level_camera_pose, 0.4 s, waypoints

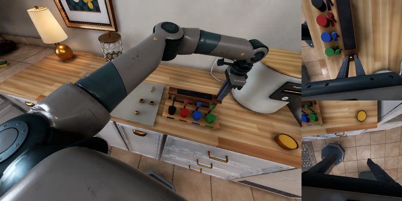R 523 278 -16, 0 100 0, 87 0 -50, 128. L 388 463 416, 0 100 0, 26 0 97, 20. Base. Head 30 50. Camera 1504, 0 77 64, 100 0 0
R631569246500600500587500450128 L597616354500600500526500597020 B500500500 E500500

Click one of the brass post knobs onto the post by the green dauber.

L597616354501600500526500597035
